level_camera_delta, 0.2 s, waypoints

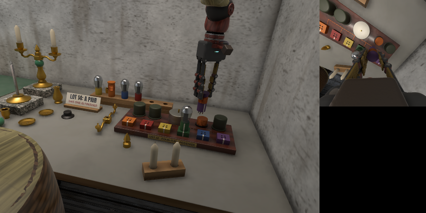R 184 242 712, 0 100 0, 93 0 38, 35. Camera 423, 3 40 91, 100 -8 0

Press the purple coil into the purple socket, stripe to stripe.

R540513460499537500493
